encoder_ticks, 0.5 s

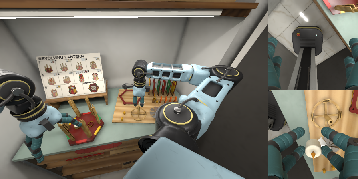R joints 81 118 -79 135 -87 89 -97, 272 -436 1004, 1 -3 -100, 41 -91 3, 26, tips 19 -21 131, 19 21 131, -19 21 131, -19 -21 131. L joints 100 2 -82 84 -81 99 -7, 404 -80 1084, 0 0 -100, 0 -100 0, 112, tips 19 66 131, 19 -66 131, -19 -66 131, -19 66 131. Torso joints 716. Base. Head -60 39. Camera 95 -76 1427, 39 -67 -63, -86 -50 0
2967,3389,1153,3583,1063,3059,946,26,19,-21,131,19,21,131,-19,21,131,-19,-21,131,3181,2067,1112,3000,1125,3174,1972,112,19,66,131,19,-66,131,-19,-66,131,-19,66,131,716,0,0,2048,1368,2494

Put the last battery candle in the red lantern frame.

2973,2983,1253,3534,1087,3183,1202,26,19,-21,131,19,21,131,-19,19,131,-19,-17,130,3181,2068,1112,3002,1124,3173,1974,112,19,66,131,19,-66,131,-19,-66,131,-19,66,131,717,0,0,2048,1369,2495
